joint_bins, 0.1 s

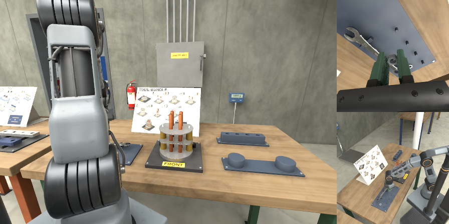R joints -50 14 113 0 53 -32, 316 309 121, 0 1 -100, -99 14 0, 18. Torso joints 484. Base. Camera -77 -261 392, 83 49 -28, 50 -86 -1

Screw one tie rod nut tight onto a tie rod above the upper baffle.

139 122 130 128 131 86 1 128 128 128 128
